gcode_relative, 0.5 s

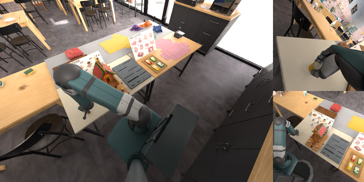R 521 188 45, 0 0 -100, 94 35 0, 27, tips 15 23 125, 21 65 126, 4 65 125. Base. Head -51 58. Camera -16 120 864, 34 -41 -85, -77 -63 0

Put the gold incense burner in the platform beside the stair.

G91 G1 X-24.7 Y-78.1 Z26.3 A0.2 B0.0 C-8.6 S11.8
